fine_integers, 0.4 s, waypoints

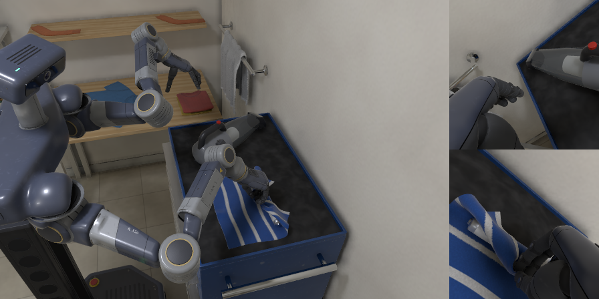R 608 -104 997, 0 0 -100, 100 0 0, 0, tips 16 45 122, 21 58 125, 4 57 124, -12 53 122, -28 55 109. L 462 333 1178, 0 0 -100, -100 1 0, 96, tips 15 12 123, 21 -106 124, 4 -106 125, -13 -107 122, -28 -104 102. Base. Camera 324 -809 1826, 20 74 -64, 97 -25 0
60812,-10353,99733,22189,22169,-7,0,1575,4547,12195,2100,5832,12524,392,5690,12390,-1246,5333,12188,-2774,5522,10921,46207,33274,117841,22083,-22295,-21,9600,1505,1199,12309,2110,-10566,12423,401,-10620,12530,-1254,-10690,12154,-2814,-10437,10222,0,0,0

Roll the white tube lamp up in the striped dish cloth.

59356,-10384,98333,22092,22227,1,0,1595,5002,12028,2014,5179,12237,401,5691,12328,-1247,5329,12190,-2768,5518,10922,46230,33357,117726,22213,-22215,-38,9600,1505,1199,12309,2110,-10566,12423,401,-10620,12530,-1254,-10690,12154,-2815,-10437,10222,40,-65,-3
